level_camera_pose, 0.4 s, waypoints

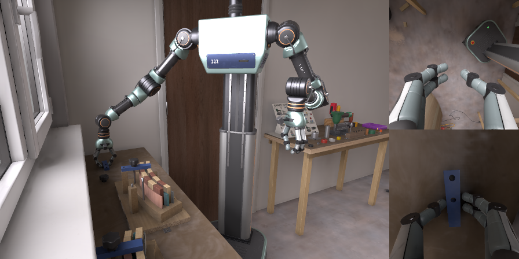R -490 503 1231, -5 100 -2, -89 -5 -45, 30, tips 0 -23 145, 12 23 146, -12 24 146. L 373 303 886, 0 100 1, -33 -1 94, 23, tips 0 21 145, 12 -19 146, -12 -19 146. Base. Camera 1320, 0 25 97, 100 1 0
R378626558495600498411495455030t500500500i500500500m500500500 L593576471500600501467499594023t500500500i500500500m500500500 B500500500

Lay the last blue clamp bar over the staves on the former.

R378626558495600498411495454006t500518495i500485497m500484497 L593576471500600500467500594024t500501500
